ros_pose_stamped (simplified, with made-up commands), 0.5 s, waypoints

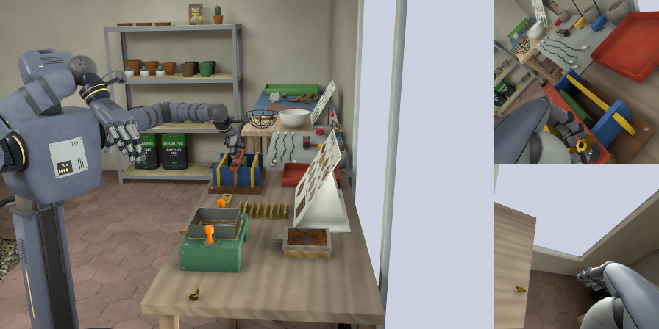R 571 -148 395, 0 0 -100, 100 0 0, 96, tips 15 -12 123, 21 106 124, 4 106 125, -13 107 122, -28 104 102. L 311 634 162, 0 0 -100, 24 -97 0, 9, tips 15 -33 124, 24 -58 126, 6 -56 125, -10 -43 56, -22 -42 51. Base. Camera 1483 -904 704, -56 78 -29, 81 58 -2
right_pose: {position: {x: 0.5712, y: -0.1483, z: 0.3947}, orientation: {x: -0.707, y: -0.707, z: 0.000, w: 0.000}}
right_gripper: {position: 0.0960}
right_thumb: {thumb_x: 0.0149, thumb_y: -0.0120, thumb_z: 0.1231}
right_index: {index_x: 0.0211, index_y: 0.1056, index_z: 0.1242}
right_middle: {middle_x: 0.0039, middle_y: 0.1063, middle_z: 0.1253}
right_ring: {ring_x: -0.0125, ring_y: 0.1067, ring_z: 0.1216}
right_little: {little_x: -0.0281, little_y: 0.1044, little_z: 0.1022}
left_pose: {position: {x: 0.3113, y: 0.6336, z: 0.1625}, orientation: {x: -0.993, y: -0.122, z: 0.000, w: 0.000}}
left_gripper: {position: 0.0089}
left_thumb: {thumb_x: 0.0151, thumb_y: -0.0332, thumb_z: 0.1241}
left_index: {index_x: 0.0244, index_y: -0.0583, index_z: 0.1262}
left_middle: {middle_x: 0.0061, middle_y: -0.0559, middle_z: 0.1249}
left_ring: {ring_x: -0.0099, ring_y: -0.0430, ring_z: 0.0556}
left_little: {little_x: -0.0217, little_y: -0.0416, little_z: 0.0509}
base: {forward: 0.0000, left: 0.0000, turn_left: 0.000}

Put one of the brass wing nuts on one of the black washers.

right_pose: {position: {x: 0.5710, y: -0.1483, z: 0.3949}, orientation: {x: -0.707, y: -0.707, z: 0.000, w: 0.000}}
left_pose: {position: {x: 0.3083, y: 0.6316, z: 0.1575}, orientation: {x: -0.992, y: -0.122, z: -0.009, w: 0.036}}
left_gripper: {position: 0.0000}
left_thumb: {thumb_x: 0.0182, thumb_y: -0.0428, thumb_z: 0.1212}
left_index: {index_x: 0.0218, index_y: -0.0477, index_z: 0.1222}
left_middle: {middle_x: 0.0061, middle_y: -0.0552, middle_z: 0.1245}
left_ring: {ring_x: -0.0100, ring_y: -0.0432, ring_z: 0.0552}
left_little: {little_x: -0.0213, little_y: -0.0413, little_z: 0.0512}
base: {forward: 0.0002, left: 0.0000, turn_left: 0.000}
